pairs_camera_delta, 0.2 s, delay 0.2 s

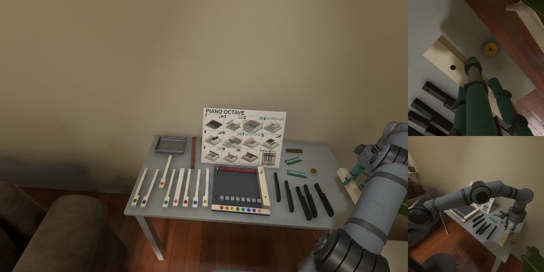R 667 210 831, 1 74 68, 100 4 -6, 42. Base. Camera 799, 0 -75 -67

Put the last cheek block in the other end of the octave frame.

position x=-84 y=-30 z=-16 rotation rx=-0.4 ry=+0.0 rz=+0.3 grip=-10 | base forward=+0 left=+0 turn_left=+0.0
